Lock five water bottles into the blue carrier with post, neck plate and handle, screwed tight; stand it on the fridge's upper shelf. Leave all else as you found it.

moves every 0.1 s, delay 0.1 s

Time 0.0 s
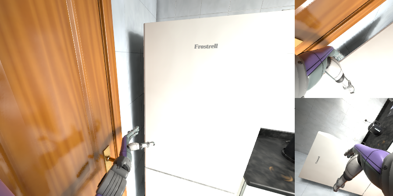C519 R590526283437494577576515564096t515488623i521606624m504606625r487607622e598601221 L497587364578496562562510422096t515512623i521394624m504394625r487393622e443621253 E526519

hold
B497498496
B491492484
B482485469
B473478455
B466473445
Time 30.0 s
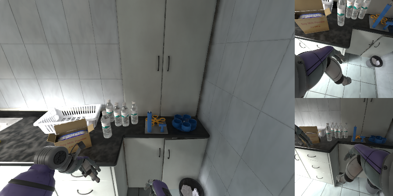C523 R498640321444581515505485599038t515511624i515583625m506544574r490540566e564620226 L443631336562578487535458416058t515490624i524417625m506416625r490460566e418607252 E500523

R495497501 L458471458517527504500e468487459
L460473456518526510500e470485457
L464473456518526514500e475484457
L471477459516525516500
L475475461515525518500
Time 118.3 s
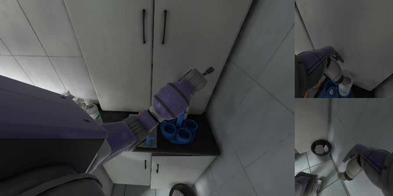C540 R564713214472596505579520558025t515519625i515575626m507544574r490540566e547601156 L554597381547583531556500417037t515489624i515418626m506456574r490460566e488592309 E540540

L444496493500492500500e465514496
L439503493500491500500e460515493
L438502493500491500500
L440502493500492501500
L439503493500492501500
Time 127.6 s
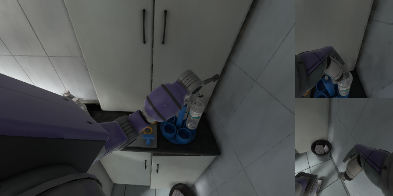C540 R564713214472596505579520558025t515519625i515575626m507544574r490540566e547601156 L567597364556583502505500400014t515475624i515436625m506455563r490456555e480594310 E540540

L499505500
L499511500e495503498
L500514500e494504498
L500513500e495504497
L499512499e496504496
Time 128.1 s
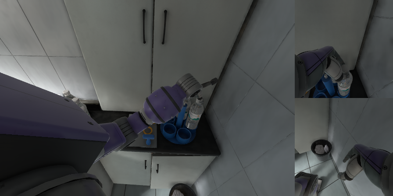C540 R564713214472596505579520558025t515519625i515575626m507544574r490540566e547601155 L567601364557582503505500400014t515475624i515436625m506455563r490456555e479595309 E540540

L499507499e497503497
L500505500e498502498
L500503500e499501499
L500500499e499500499
Le499500500
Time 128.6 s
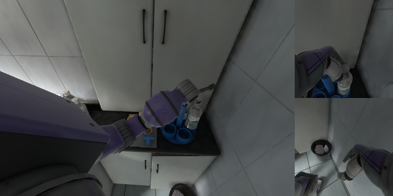C540 R564713214472596505579520558025t515519625i515575626m507544574r490540566e547601155 L567606364557582503505500400014t515475624i515436625m506455563r490456555e478596307 E540540

hold
hold
L500500500t503472491i505528489
Lt501490498i502510497
Lt500501500i500499500
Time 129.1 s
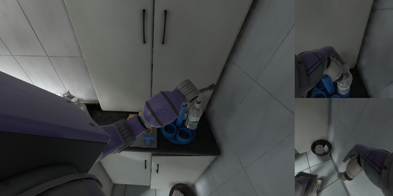C540 R564713214472596505579520558025t515519625i515575626m507544574r490540566e547601156 L567606364557582503505500400015t515475624i515436626m506455563r490456555e478596308 E540540

L499500500t500501500i500499500
Lt500501500i500499500
Lt500501500i500498500
Lt500504499i500494499m500500502r500501502
Lt500509499i500489499m500499504r500502505
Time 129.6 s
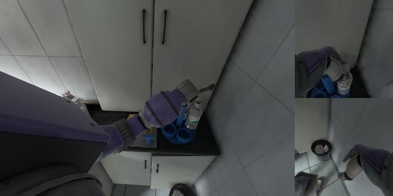C540 R564713214472596505579520558025t515519625i515575626m507544574r490540566e547601156 L567606364557582503505500400020t516478625i515433626m506455563r490456555e478596308 E540540

Lt500512500i500486500m500500506r500503506
Lt500508500m500500506r500502507
Lm500501505r500501505
Lm500501504r500500504
Lm500501503
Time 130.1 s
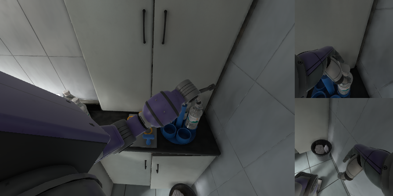C540 R564713214472596505579520558025t515519625i515575626m507544574r490540566e547601156 L567606364556582502505500400038t515489624i515418626m506455571r490460564e478596308 E540540

Lt500499500m500501502
L500497500
L500486500m500500501
L498474500500499500500
L486468500500496500500
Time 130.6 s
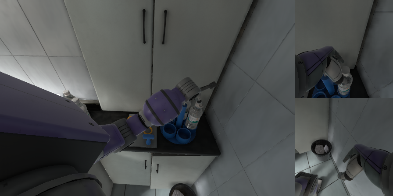C540 R564713214472596505579520558025t515519625i515575626m507544574r490540566e547601156 L567602364557582503505500400036t515489624i515418626m506457574r490460566e478596308 E540540

L471470500500493500500
L455482501500490500500
L444496501500488500500e464507496
L438501502500486500500e458508493
L437502502500485501500
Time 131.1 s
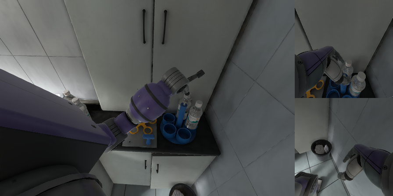C540 R565713214472596505579520558025t515519625i515575626m507544574r490540566e547601156 L546592364556582513522500402036t515488624i515418626m506456574r490460566e469596309 E540540

L439503501500485501500
L439502501500486501500
L438502502500486500500
L438502502500485500500e461500484
L437502502500485501500
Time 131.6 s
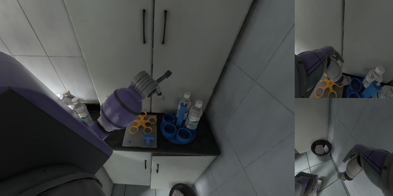C540 R564713214472596505579520558025t515519625i515575626m507544574r490540566e547601156 L509593365550582528550500413036t515488624i515418626m506456574r490460566e444599300 E540540

L439502502499485501500
L439502503499485501500
L438502503500485501500
L437502503500485501500e473497476
L438502502500485500500e476497475
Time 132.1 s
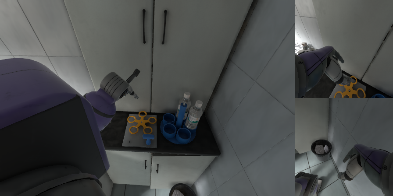C540 R564713214472596505579520558025t515519625i515575626m507544574r490540566e547601156 L479594367541582539569500428036t515488624i515418626m506456574r490460566e431599290 E540540

L438502502500485501500
L438502501500485501500
L438502501500486501500
L438502500500485501500e489499480
L439503500500485501500e490497484
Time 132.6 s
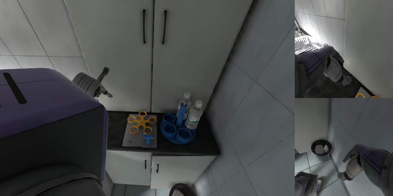C540 R564713214472596505579520558025t515519625i515575626m507544574r490540566e547601156 L445595368530582548586500448036t515488624i515418626m506456574r490460566e422598278 E540540

L440502500500485500500e492497487
L444502500500486500500e494498491
L447502501500487501500e495498494
L459501501500490501500e495497497
L472500501501493501500
